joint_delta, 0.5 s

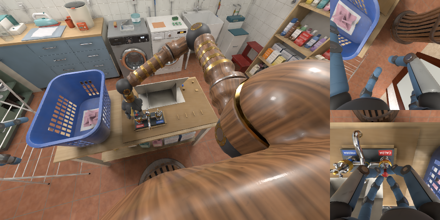R joints 28 92 -114 116 81 -68 60, 540 -34 957, 0 0 -100, 86 50 0, 20, tips 0 -19 178, 21 -1 178, 0 20 178, -18 -1 178. L joints 98 92 -69 137 114 -98 109, 384 414 1251, -2 -15 -99, -40 -90 15, 33, tips 0 27 179, 146 0 158, 0 -27 179, -146 0 157. Torso joints 425. Base. Head -28 58. Camera 97 -29 1654, 46 -25 -85, -47 -88 0

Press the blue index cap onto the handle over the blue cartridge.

R605581568537595475322506t500497500i502500500m500503501r496501500 L500501501500501500500501t500500500i500500500m500500500r500500500 T499 B500500500
